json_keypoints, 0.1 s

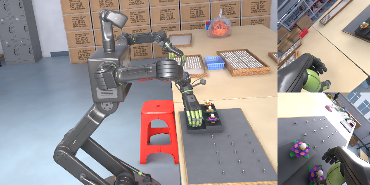R 456 -144 68, 0 -1 -100, 38 -93 1, 56, tips 15 11 124, 21 82 125, 4 82 125, -13 83 122, -27 85 109. L 356 384 201, -1 0 -100, -100 5 1, 25, tips 15 -27 125, 21 -66 125, 4 -67 125, -13 -67 122, -28 -69 109. Base. Camera 447 -1673 815, -16 92 -35, 99 14 -9
{"right": {"points": [455.6, -143.4, 187.7, 441.3, -109.0, 67.5, 470.1, -179.3, 67.9], "thumb": [14.5, 11.3, 124.3], "index": [21.4, 82.3, 125.0], "middle": [3.8, 82.1, 125.1], "ring": [-12.8, 83.3, 121.7], "little": [-27.4, 84.9, 109.1]}, "left": {"points": [357.2, 383.1, 321.4, 334.2, 384.6, 201.6, 378.6, 382.4, 201.3], "thumb": [15.0, -26.9, 124.5], "index": [20.8, -66.3, 125.3], "middle": [3.6, -66.6, 124.9], "ring": [-12.7, -67.1, 121.9], "little": [-27.8, -69.0, 109.5]}, "base": [0.0, 0.0, 0.000]}

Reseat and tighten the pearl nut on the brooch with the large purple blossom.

{"right": {"points": [454.1, -131.1, 192.3, 444.2, -107.1, 72.3, 463.9, -155.1, 72.3], "thumb": [15.1, 24.7, 124.3], "index": [21.4, 69.8, 125.0], "middle": [3.8, 69.6, 125.1], "ring": [-12.8, 70.8, 121.7], "little": [-27.4, 72.4, 109.2]}, "left": {"points": [357.0, 383.2, 321.4, 334.0, 384.7, 201.6, 378.6, 382.5, 201.3], "thumb": [15.1, -26.7, 124.6], "index": [20.8, -66.2, 125.3], "middle": [3.6, -66.7, 124.8], "ring": [-12.7, -67.2, 121.9], "little": [-27.8, -69.1, 109.4]}}
